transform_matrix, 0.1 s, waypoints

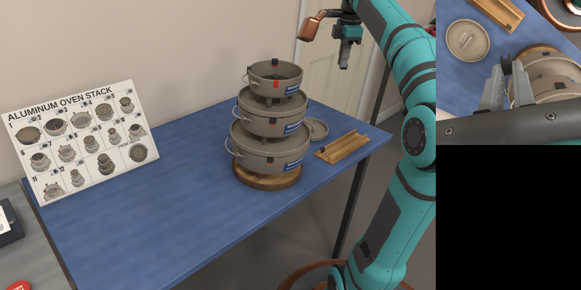R 267 -392 362, -1 -1 -100, -43 90 0, 12. Camera 154 708 762, 37 -74 -57, -90 -44 -1
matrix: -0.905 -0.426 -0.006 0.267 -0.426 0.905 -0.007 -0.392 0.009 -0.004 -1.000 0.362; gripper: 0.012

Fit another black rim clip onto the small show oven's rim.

matrix: -0.904 -0.427 -0.003 0.298 -0.427 0.904 -0.002 -0.333 0.003 -0.001 -1.000 0.403; gripper: 0.000
